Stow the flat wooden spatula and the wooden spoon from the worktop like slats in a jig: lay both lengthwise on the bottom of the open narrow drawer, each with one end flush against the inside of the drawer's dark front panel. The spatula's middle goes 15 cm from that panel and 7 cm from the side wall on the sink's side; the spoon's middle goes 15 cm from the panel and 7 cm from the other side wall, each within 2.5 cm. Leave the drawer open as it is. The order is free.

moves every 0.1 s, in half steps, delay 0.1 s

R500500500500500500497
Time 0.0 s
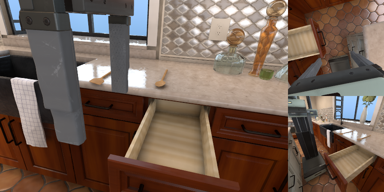C525 R491524291500600500477500403110e467457298

R497500514500496500500
R492500535500490500492
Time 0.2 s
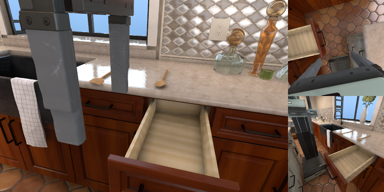C525 R491524292500600500478500402110e466457299

R486500565500484500500
R482500589500476500492
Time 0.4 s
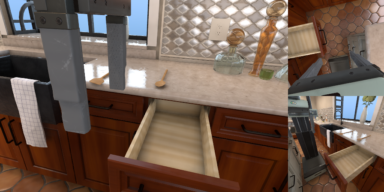C525 R489524299500600500484500401102e464457305

R479500603500472500500
R478500605502472501494
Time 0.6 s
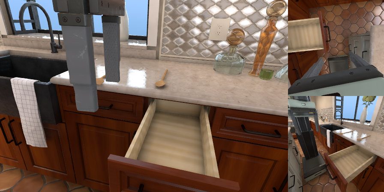C525 R487524307500600499492499400097e463457310

R478500605502472501500
R478500605502472501495
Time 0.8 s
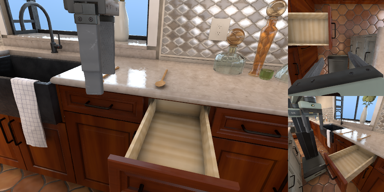C525 R484524322500600499505499400091e459457324

R478500605502472501500
R478500605502472501495
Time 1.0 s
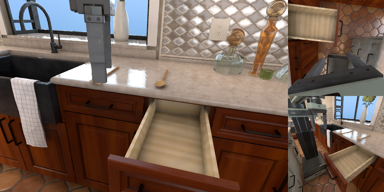C525 R482524333500600499516499401086e456457334

R480500605502472501500
R480500605502472501494
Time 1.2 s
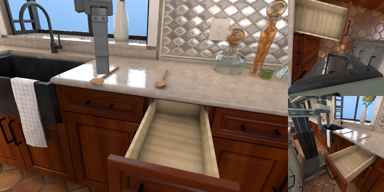C525 R480524342500600499524499403081e455457339

R478500607502472501500
R478500607502472501495
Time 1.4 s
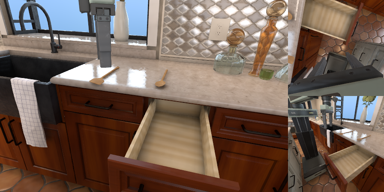C525 R477524353500600499534499406075e453457348

R478500605502472501500
R480500605502472501494
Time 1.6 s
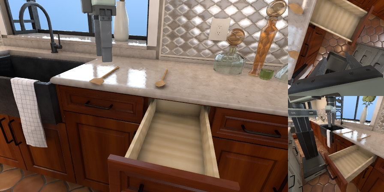C525 R475524365500600499544499410070e450457358

R480500605502472501500
R479500603502472501495
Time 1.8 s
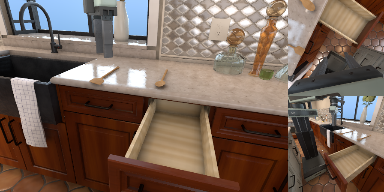C525 R472524379500600499556499417064e448457372

R478500605503472499500
R480500605503472499500
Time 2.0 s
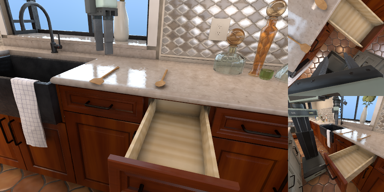C525 R469524391500600499564499423059e445457381

R480500605502472501500
R480500607502472501500
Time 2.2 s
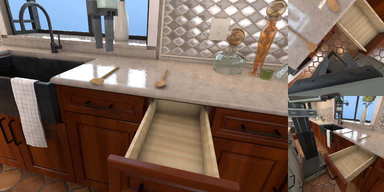C525 R467524402501600499572499431059e444457391

R478500605502472501500
R478500605502472501500
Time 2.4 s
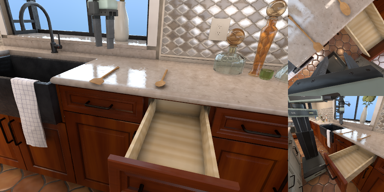C525 R465524411501600500577499437059e443457396

R480500605502472501500
R480500605502472501500
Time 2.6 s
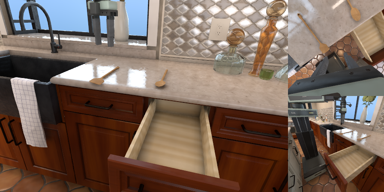C525 R461524425500600500585499448059e441457411

R478500605502472501500
R478500605502472501500
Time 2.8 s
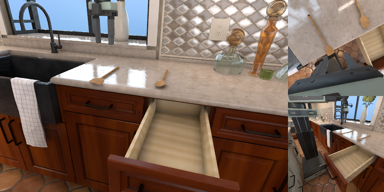C525 R459524437500600500590500457059e440457421

R480500599502474501500
R484500588502478501500
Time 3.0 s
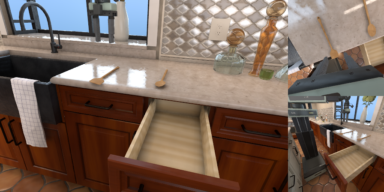C525 R456524448500600499594500467059e438457431

R487500568502482501500
R491500550502486501500
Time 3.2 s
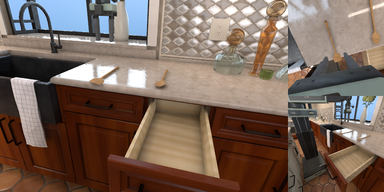C525 R455524454500600500596500472059e438457435

R494500530502492501500
hold
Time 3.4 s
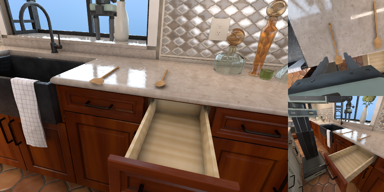C525 R454524460500600500597500477059e437457441

hold
hold
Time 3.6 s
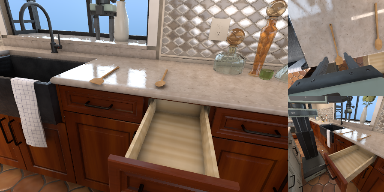C525 R454524460500600500597500477059e437457441

R500500500
hold
R500508500e497508501
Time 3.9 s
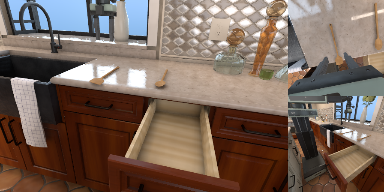C525 R454524460500600500597500477059e437457441

R500520500e498520499
R500532500e498534499
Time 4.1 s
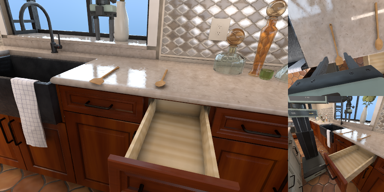C525 R454526460500600500597500477059e437459441

R500544500e498540499
R500554500e500544500
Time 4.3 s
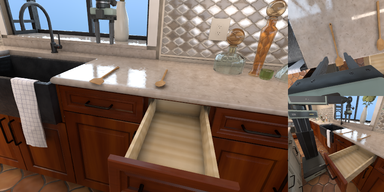C525 R454529460500600500597500477059e437461441

R502558501e500544500
R500558500e500544500
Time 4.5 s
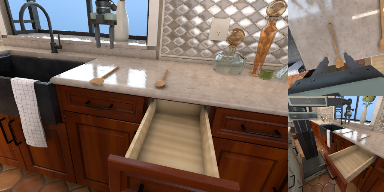C525 R454536460500600500597500477059e437469441

R500556500e498544499
R500556500e498544499
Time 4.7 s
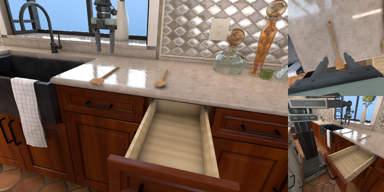C525 R454540460500600500597500477059e437471441

R500556500e498544499
R500556500e498544499
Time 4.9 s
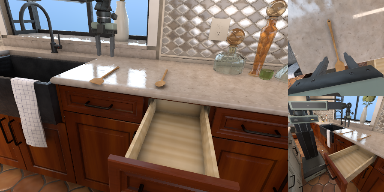C525 R454546460500600500597500477059e437479441

R500558500e498544499
R500556500e498544499
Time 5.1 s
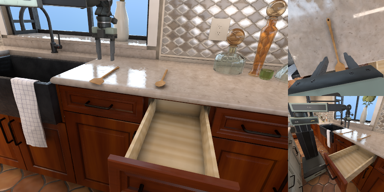C525 R454551460500600500597500477059e437484441

R501556498e498544499
R501552498e498544499
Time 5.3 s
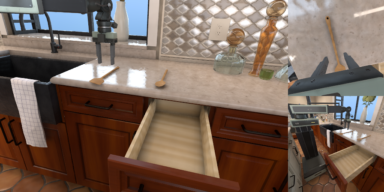C525 R454555460500600500597500477059e437486441

R500546500e498544499
R500532500e497532501
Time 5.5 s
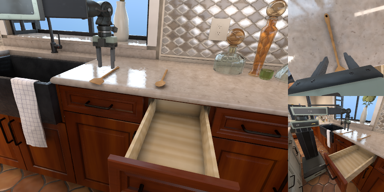C525 R454561460500600500597500477059e437494441

R500512500e497514501
hold
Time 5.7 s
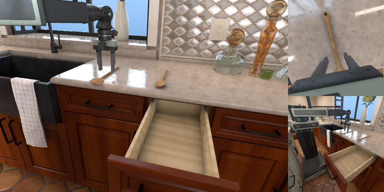C525 R454563460500600500597500477059e437495441

hold
R500500500
hold
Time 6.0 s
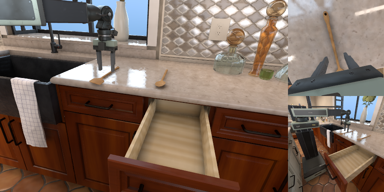C525 R454562460500600500597500477059e437495441

hold
R500508500e497510501
R500522500e497522501
R500532500e498532499
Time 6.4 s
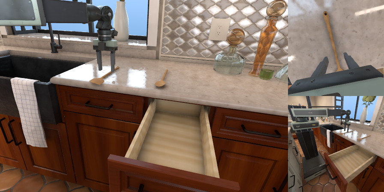C525 R454563460500600500597500477059e437496441

R500528500e498530499
R500514500e498516499
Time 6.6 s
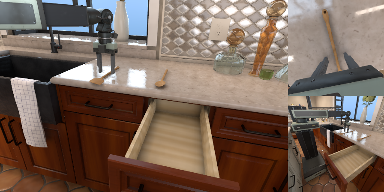C525 R454567460500600500597500477059e437501441

hold
hold
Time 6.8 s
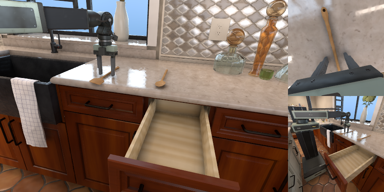C525 R454568460500600500597500477059e437501441

R500500500500500500460
R500500500500500500460
R500500500500500500460
hold
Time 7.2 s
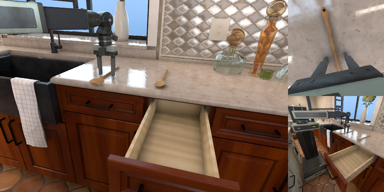C525 R454568460500600500597500477059e437501441

hold
R500498500500500500471
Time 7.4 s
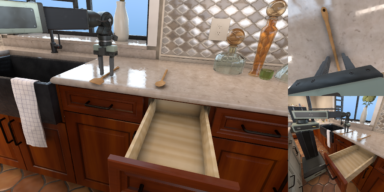C525 R454568460500600500597500477029e437501441

hold
R500500500
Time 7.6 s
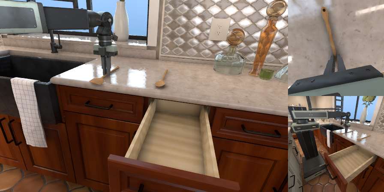C525 R454568460500600500597500477010e437501441

hold
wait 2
R500496500
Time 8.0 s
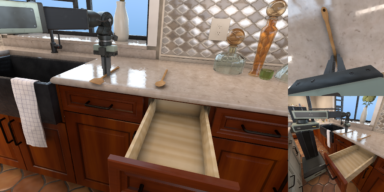C525 R454568460500600500597500477010e437501441

R500484500e498486499
R500472500e498474499
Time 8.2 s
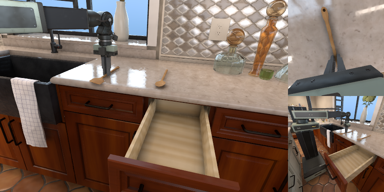C525 R454568460500600500597500477010e437501441

R500470500e498472499
R500480500e498482499
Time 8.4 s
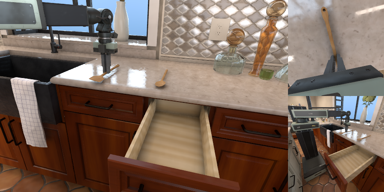C525 R454564460500600500597500477010e437498441

hold
hold
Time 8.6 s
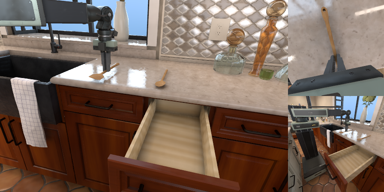C525 R454563460500600500597500477010e437496441

R503502497
R511500481
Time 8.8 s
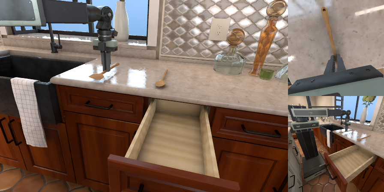C525 R454563460500600500597500477010e437496441

R524500462
R538500439
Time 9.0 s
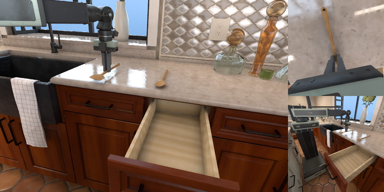C525 R457563456500600501597501477010e439496437

R548500422
R551500414
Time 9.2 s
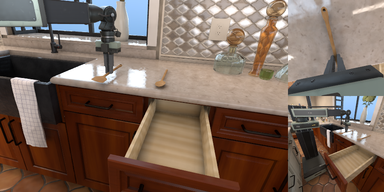C525 R462563447499600501597501477010e444496430

R554498413
R554498413
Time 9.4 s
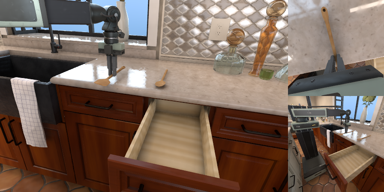C525 R468563438499600501597501477010e449496421

R554500413
R554500413
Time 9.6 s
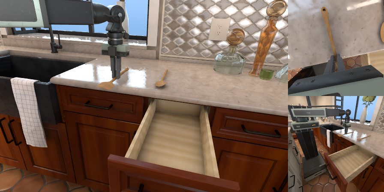C525 R472563431499600501597501477010e451496418

R554500413
R554500413
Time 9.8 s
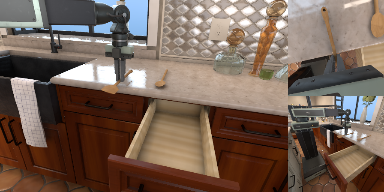C525 R478563421499600501597501477010e456496409

R556500413
R553500415
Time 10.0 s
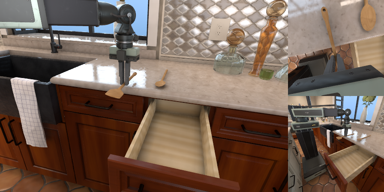C525 R484563412499600501597501477010e461496401

R553500415
R553500415
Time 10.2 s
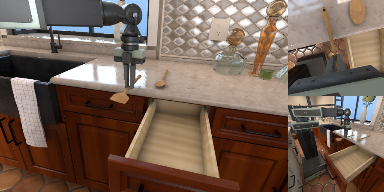C525 R492563400499600501597501477010e469496390

R554500413
R554500413
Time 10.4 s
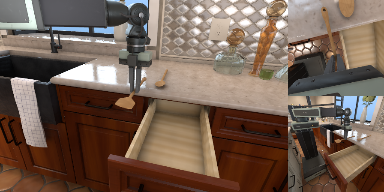C525 R498563391499600501597501477010e475496382

R553500415
R552500417
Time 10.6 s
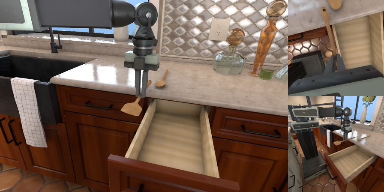C525 R504563381499600501597501477010e480496374

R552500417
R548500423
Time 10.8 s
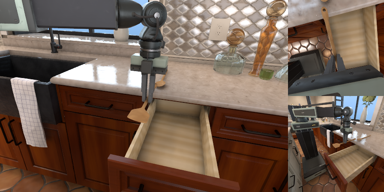C525 R510563372499600501597501477010e486496366

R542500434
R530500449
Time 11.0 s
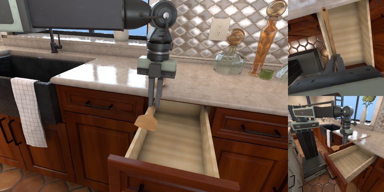C525 R515563365499600501597501477000e490496360

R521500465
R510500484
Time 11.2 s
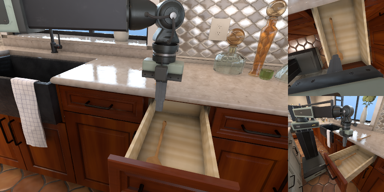C525 R517563361499600501597501477000e493496357

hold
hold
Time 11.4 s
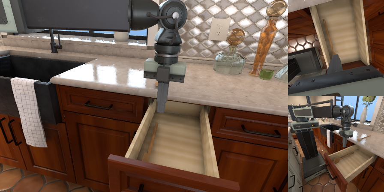C525 R518563360500600500597501477000e493496356

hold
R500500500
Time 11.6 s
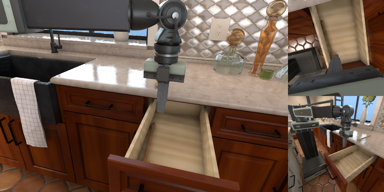C525 R518563360500600500597500477000e493496356

R492500512501498503516
R477498534503498510500
